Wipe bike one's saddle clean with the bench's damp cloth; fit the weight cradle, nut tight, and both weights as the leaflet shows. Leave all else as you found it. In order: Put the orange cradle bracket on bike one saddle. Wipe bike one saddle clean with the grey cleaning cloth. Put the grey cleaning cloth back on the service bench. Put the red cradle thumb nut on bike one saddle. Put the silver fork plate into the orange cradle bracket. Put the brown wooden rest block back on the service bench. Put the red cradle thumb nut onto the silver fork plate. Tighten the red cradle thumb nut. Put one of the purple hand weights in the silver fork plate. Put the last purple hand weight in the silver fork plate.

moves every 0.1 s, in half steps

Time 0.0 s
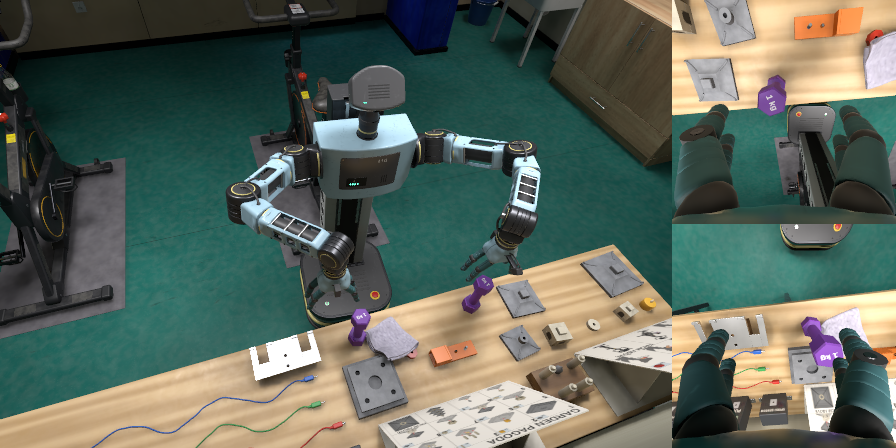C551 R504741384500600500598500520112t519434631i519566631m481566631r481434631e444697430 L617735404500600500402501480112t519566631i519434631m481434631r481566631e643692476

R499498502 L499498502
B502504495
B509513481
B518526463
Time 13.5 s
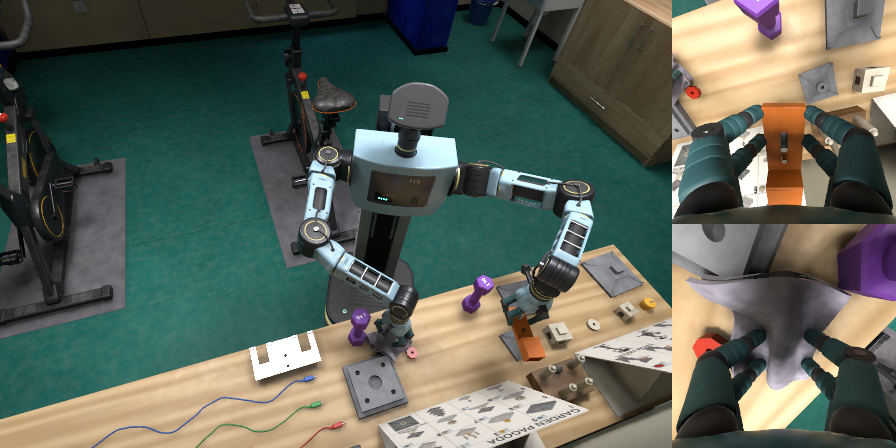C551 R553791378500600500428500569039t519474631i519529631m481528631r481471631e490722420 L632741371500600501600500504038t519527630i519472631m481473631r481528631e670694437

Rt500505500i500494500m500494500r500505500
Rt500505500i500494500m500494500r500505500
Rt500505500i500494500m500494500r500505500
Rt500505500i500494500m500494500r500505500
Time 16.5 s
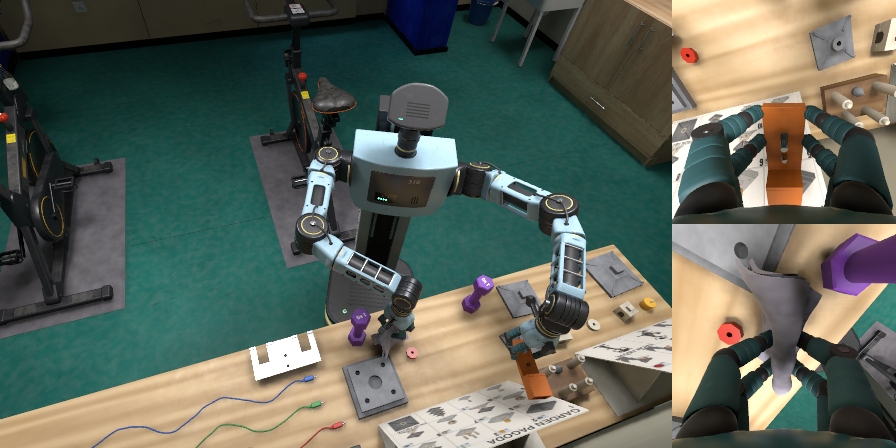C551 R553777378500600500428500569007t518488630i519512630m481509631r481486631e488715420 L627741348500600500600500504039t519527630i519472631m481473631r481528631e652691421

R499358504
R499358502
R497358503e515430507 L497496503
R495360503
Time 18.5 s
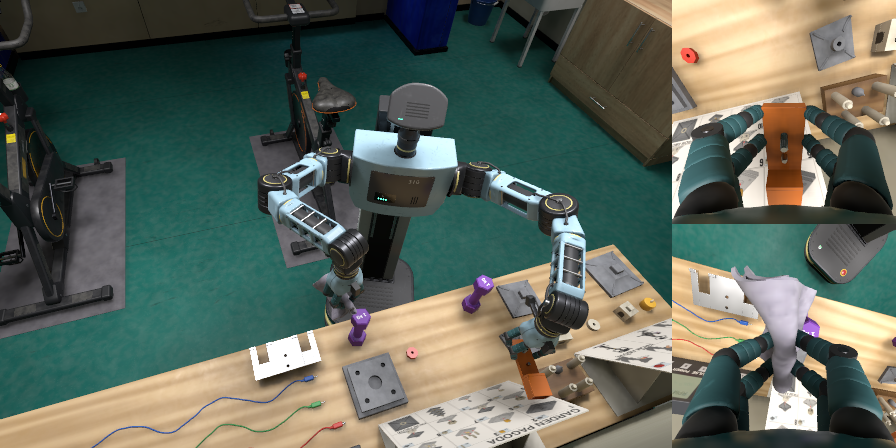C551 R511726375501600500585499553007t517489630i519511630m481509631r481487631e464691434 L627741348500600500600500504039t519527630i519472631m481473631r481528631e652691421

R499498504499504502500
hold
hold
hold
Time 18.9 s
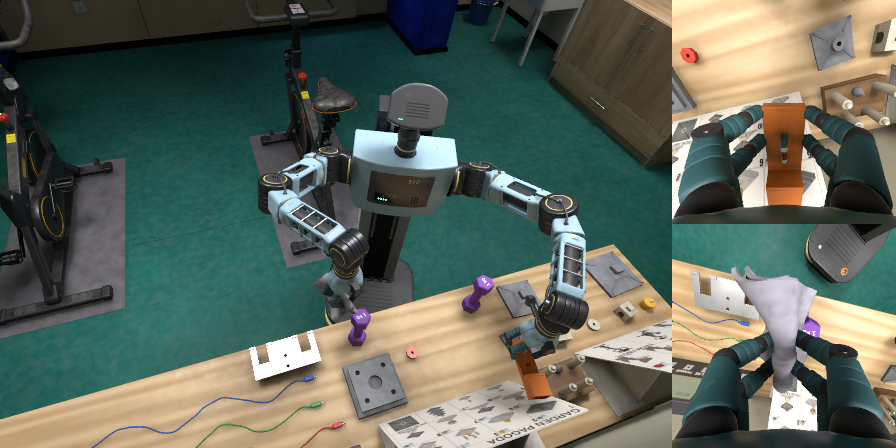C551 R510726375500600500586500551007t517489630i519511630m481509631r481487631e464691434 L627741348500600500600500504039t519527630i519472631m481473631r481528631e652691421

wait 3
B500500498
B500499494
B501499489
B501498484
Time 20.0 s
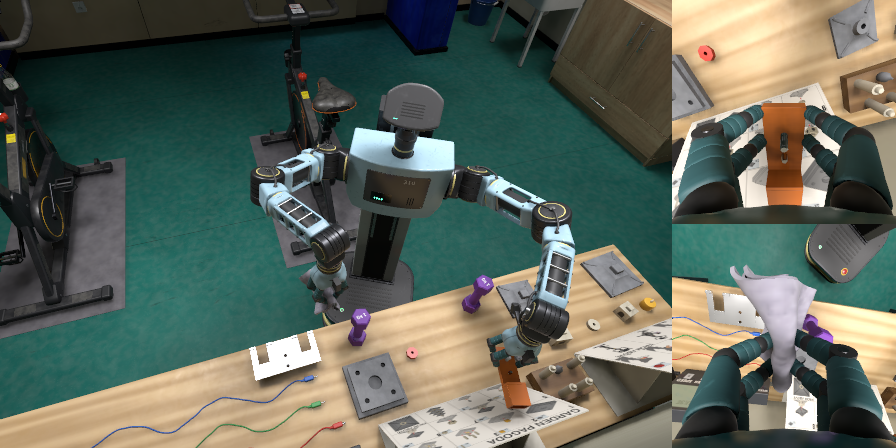C551 R499726379500600500590500544007t517489630i519511630m481509631r481487631e458691442 L613741342500600500600500495039t519527630i519472631m481473631r481528631e644691413

B502496462
B503496457
B503495453
B503495449
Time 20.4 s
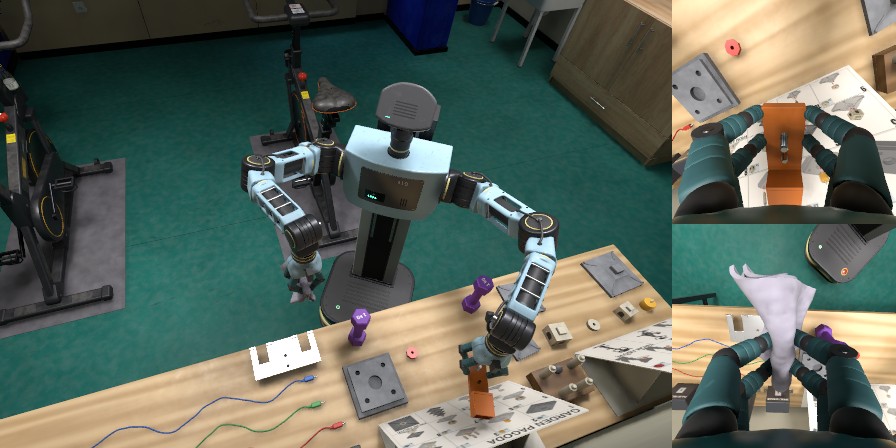C551 R483726387500600500594500533007t517489630i519511630m481509631r481487631e450691453 L592741336500600500599500483039t519527630i519472631m481473631r481528631e631691402

B503494446
B504494442
B504494438
B504493434
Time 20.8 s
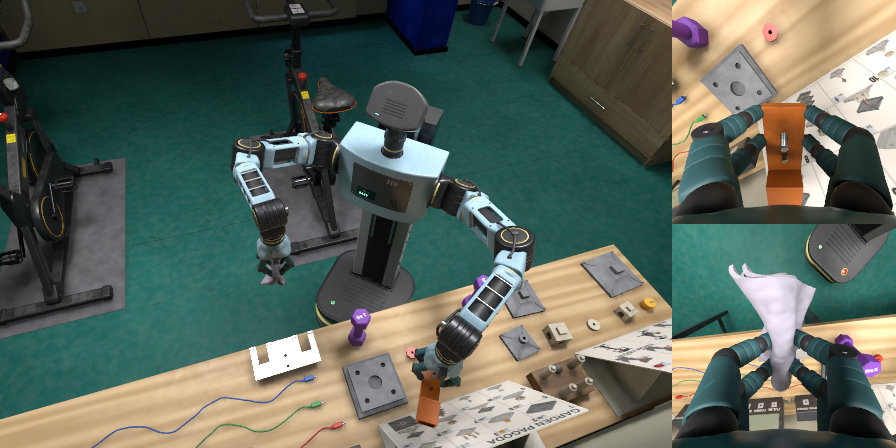C551 R463726400500600500599500517007t517489630i519511630m481509631r481487631e441691471 L562741332500600500594500467039t519527630i519472631m481473631r481528631e612691391

B504493431
B505492428
B505492426
B505492423
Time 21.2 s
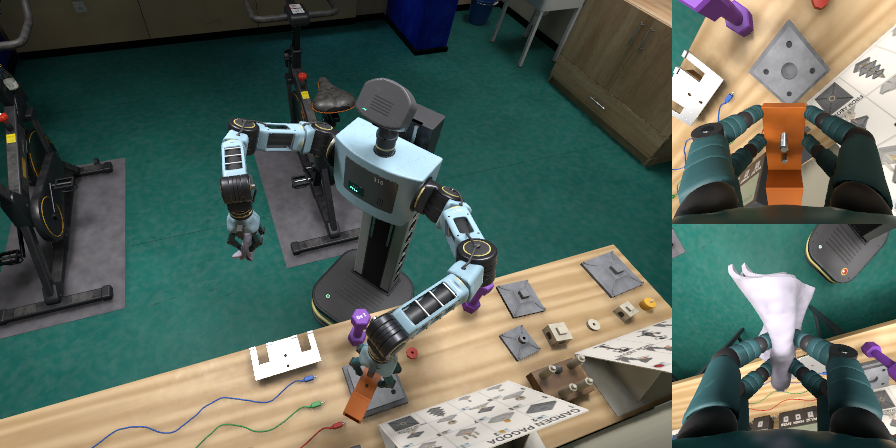C551 R441726420500600500600500496007t517489630i519511630m481509631r481487631e434691495 L525741334500600500586500449039t519527630i519472631m481473631r481528631e585691381

B505492420
B505492418
R501498504 B505491416
B505491414
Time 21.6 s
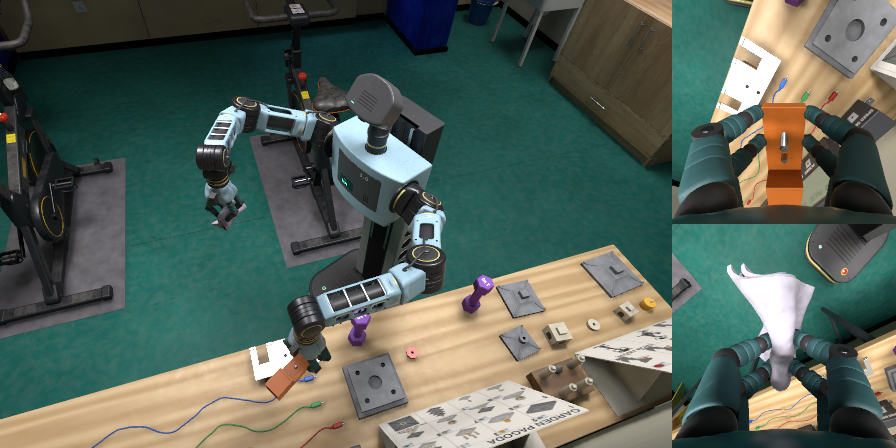C551 R425726444500600500597500476007t517489630i519511630m481509631r481487631e433691522 L489741343500600500574500432039t519527630i519472631m481473631r481528631e553691377

B505491413
B505491412
B506490410
B506490409
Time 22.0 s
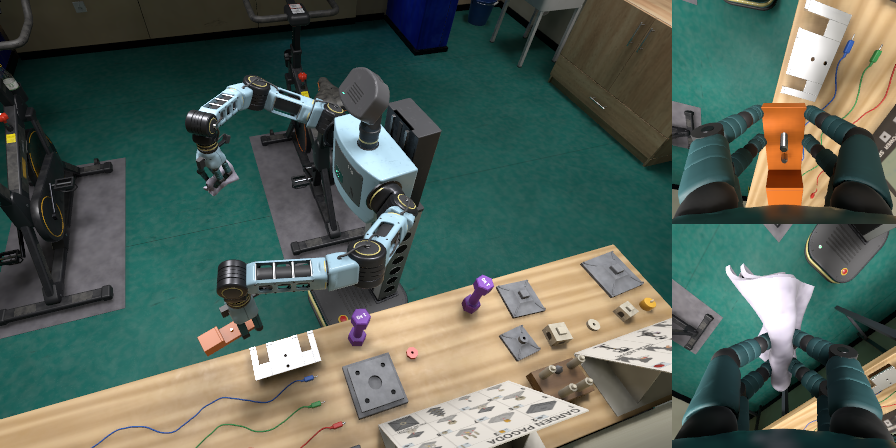C551 R410726483500600500586500450007t517489630i519511630m481509631r481487631e439691552 L443741368500600500551500414039t519527630i519472631m481473631r481528631e519691381

B506490408
B505490408
B505490408
B505491408
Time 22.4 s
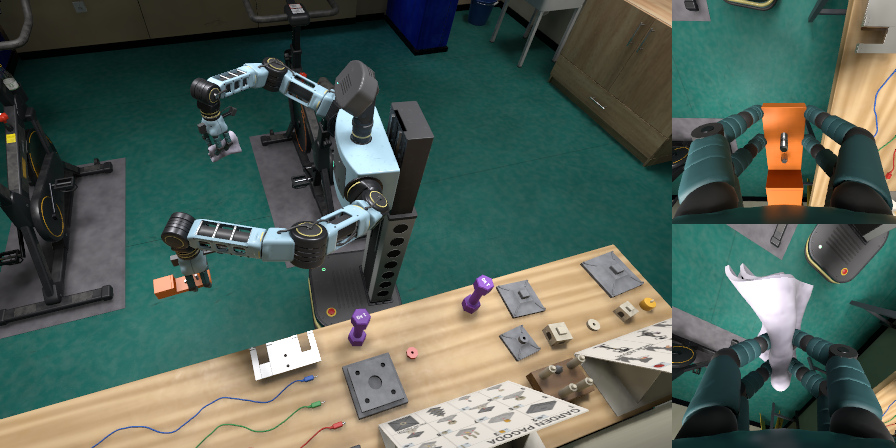C551 R407726522500600500570500429006t517489630i519511630m481509631r481487631e453691581 L408741402500600500527500404039t519527630i519472631m481473631r481528631e485691395

B506491409
B506491409
B506490410
B505490411
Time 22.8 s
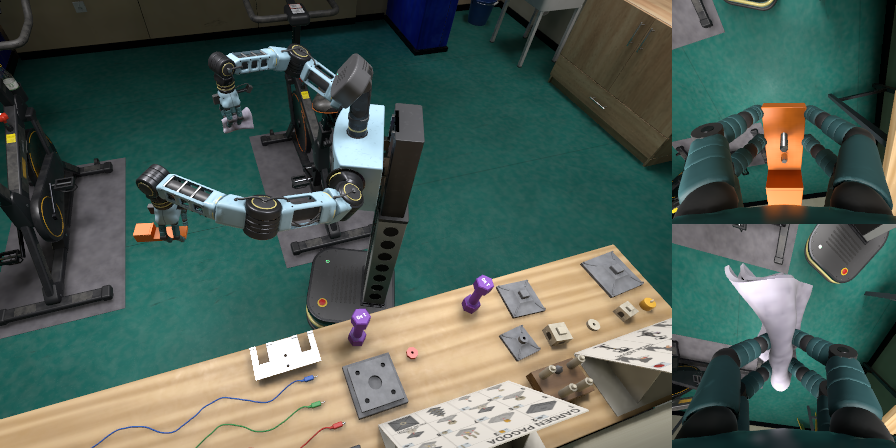C551 R414726559500600500549500413006t517489630i519511630m481509631r481487631e473691604 L383741443500600500501500400039t519527630i519472631m481473631r481528631e456691416

B505491412
B505491414
Lt500482495m500534485r500465484 B505491416
B505491418
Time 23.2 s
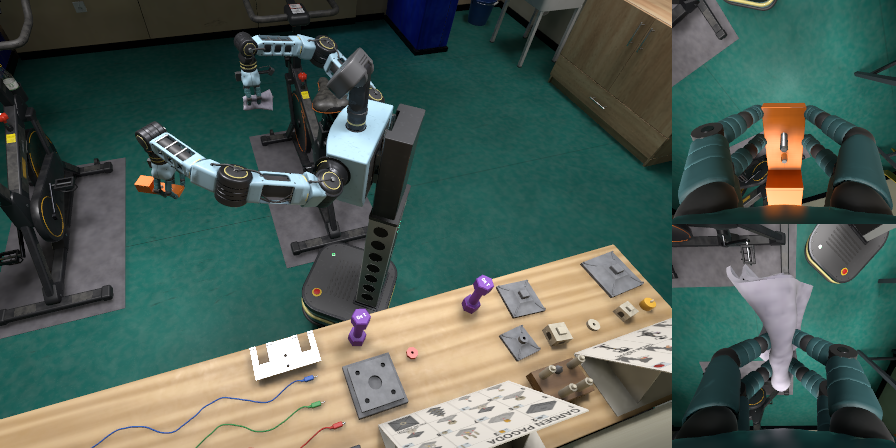C551 R429726592500600500526500404006t517489630i519511630m481509631r481487631e498691620 L371741487500600500476500403039t519527630i519472631m481473631r481528631e435691443

B505492419
B505492422
B505492425
B504492428
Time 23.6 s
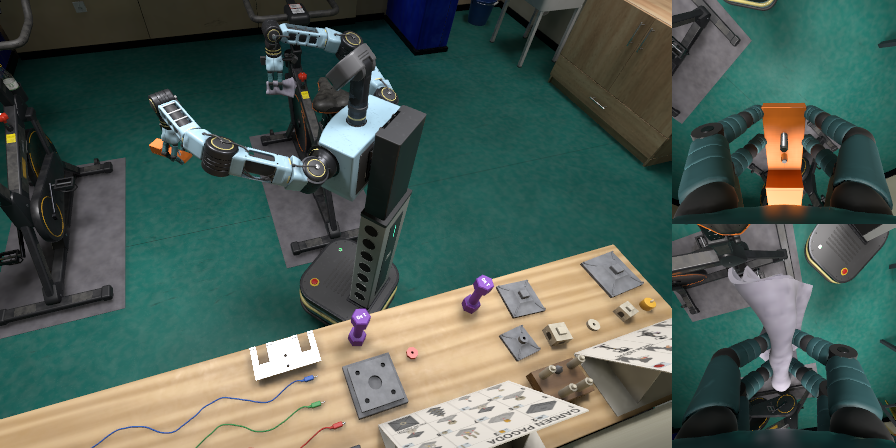C551 R450726618500600500504500400007t517488630i519511630m481509631r481487631e523691630 L370741528500600500455500411039t519527630i519472631m481473631r481528631e422691471

B504493430
B504493434
B504494437
B504494441
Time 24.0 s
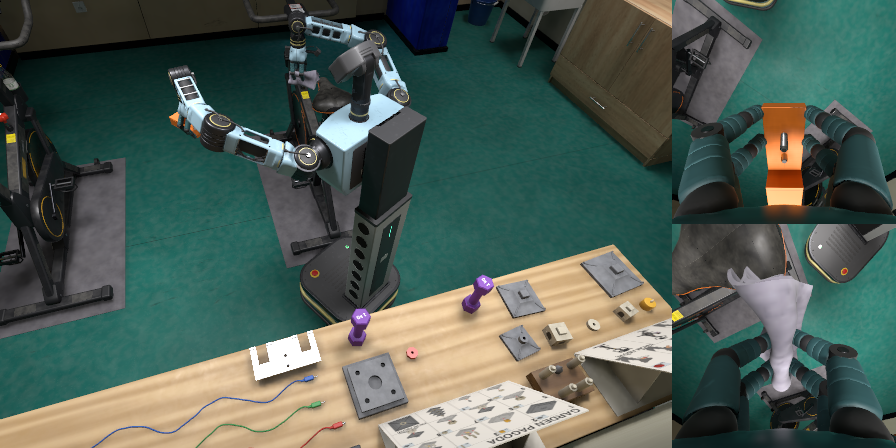C551 R472726635500600500485500401007t517488630i519511630m481509631r481487631e546691633 L376741563500600500439500421039t519527630i519473631m481473631r481528631e416691497

B504494444
B503494448
B503495452
B503496457
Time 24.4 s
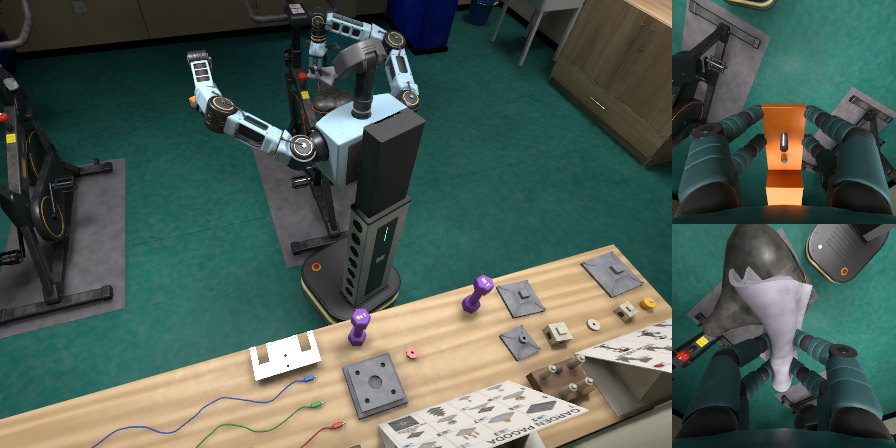C551 R491726646500600500470500405007t517488630i519511630m481509631r481487631e564691633 L385741589500600500427500431039t519527630i519473631m481473631r481528631e415691518

B503496461
B502497465
B502497469
B502497474
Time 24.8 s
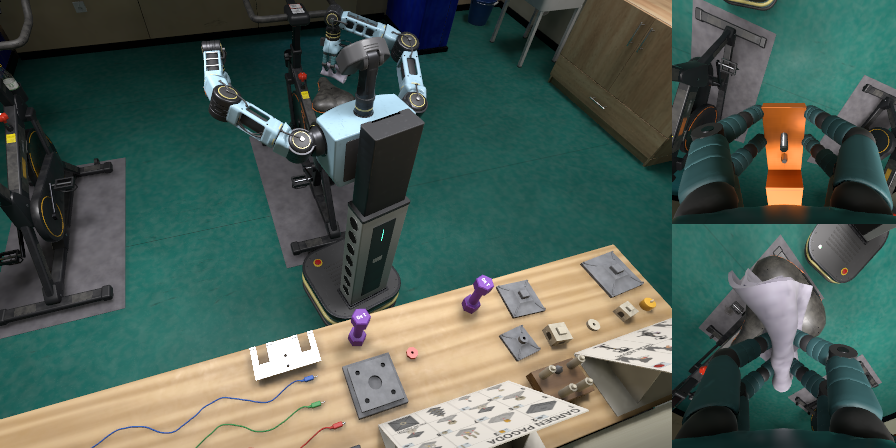C551 R505726652500600500460500408007t517488630i519511630m481509631r481487631e576691631 L394741606500600500421500439039t519527630i519473631m481473631r481528631e416691532

B501498479
B501499483
B501499488
B501499493
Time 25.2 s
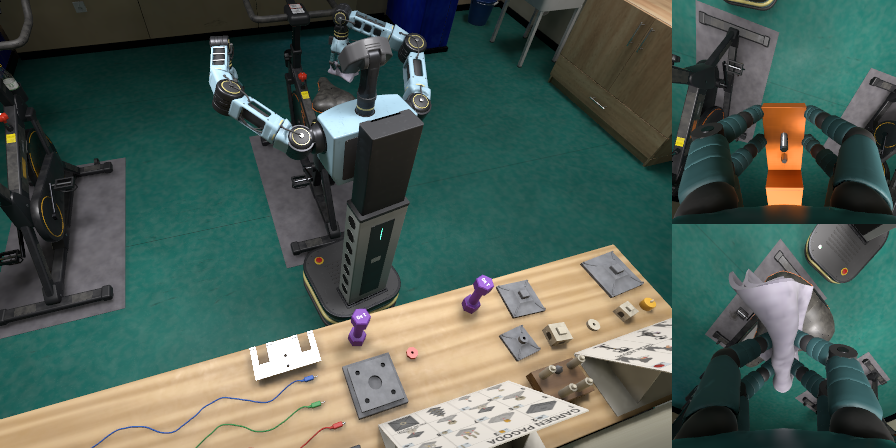C551 R512726654500600500455500411007t517488630i519511630m481509631r481487631e582691629 L399741614500600500418500443039t519527630i519473631m481473631r481528631e417691539

hold
hold
hold
hold
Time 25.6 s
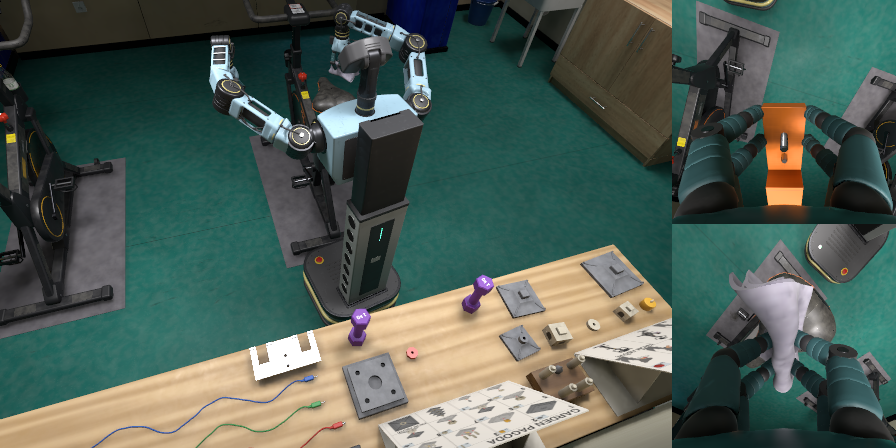C551 R513726654500600500455500411007t517488630i519511630m481509631r481487631e583691629 L399741615500600500417500444039t519527630i519473631m481473631r481528631e417691540

hold
hold
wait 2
R480518517512500502500
R454540536524500503500
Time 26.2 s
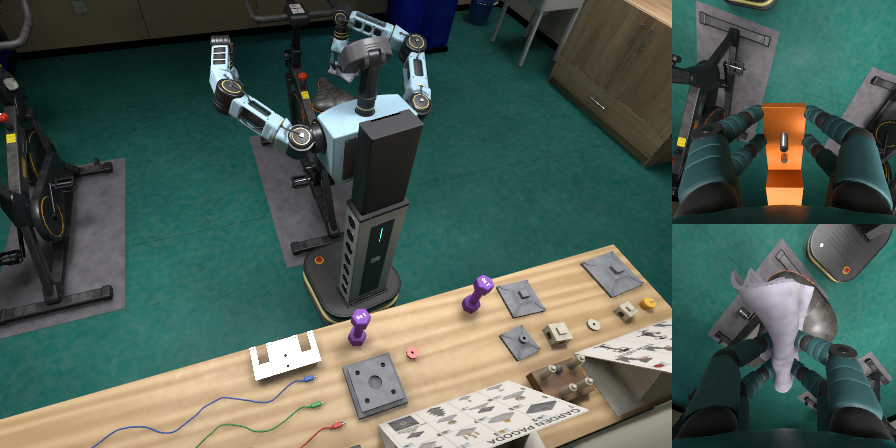C551 R512727655500600501455501411007t517488630i519511630m481509631r481487631e582691629 L399741615500600500417500444039t519527630i519473631m481473631r481528631e417691540

R424568558540500506500
R407584572548500506500
R410594571548500506500i500467479
R424596558542500506500
